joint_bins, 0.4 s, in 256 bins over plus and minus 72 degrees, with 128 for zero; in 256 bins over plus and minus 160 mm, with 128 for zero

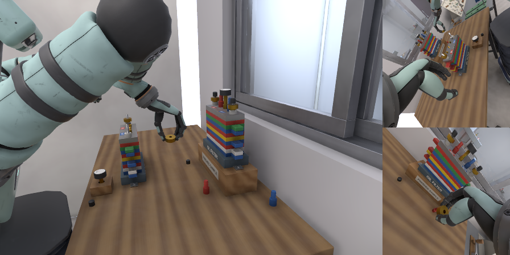R joints 137 63 -99 126 -130 98 -101, 491 -113 976, 1 0 -100, 95 -30 1, 21, tips 13 21 104, 20 54 105, 5 56 105. L joints 99 127 -64 122 -63 83 117, 371 339 1041, 0 0 -100, -50 87 0, 34, tips 13 -16 104, 20 -62 105, 5 -63 105. Torso joints 136. Base. Camera 222 -668 1180, 50 82 -28, 84 -53 -5

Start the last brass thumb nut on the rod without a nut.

140 103 140 118 141 142 136 20 128 128 128 128 128 128 128 128 128 128 128 128 128 128 128 128 109 128 128 128 128 128 128 128 128 128 128 128 128 128
